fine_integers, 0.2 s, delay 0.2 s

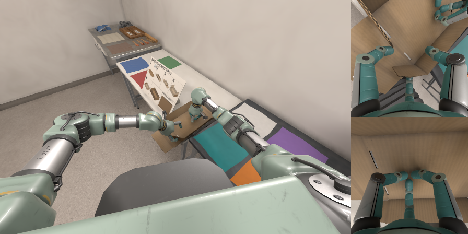R 582 -234 812, 1 0 -100, 6 100 0, 10, tips 0 -13 141, 12 6 142, -12 6 142. L 474 -78 860, 20 -49 -85, 32 -78 53, 77, tips 0 46 147, 40 -23 146, -41 -24 147. Base. Head -10 52. Camera 96 -12 1501, 61 -11 -79, -17 -98 0
58226,-23379,81232,1000,31287,44,1041,0,-1279,14120,1215,578,14161,-1201,590,14179,47379,-7772,85952,25425,5028,1373,7745,0,4609,14663,3972,-2318,14626,-4146,-2439,14686,0,0,0,-1751,9078

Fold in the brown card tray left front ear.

57804,-23383,79791,986,31405,66,2729,0,-2227,14614,1892,1038,14557,-1774,1002,14554,50340,-11077,86063,25512,4378,1220,7532,0,4606,14663,4020,-2338,14634,-3849,-2231,14585,-5,-7,3,-1754,9078
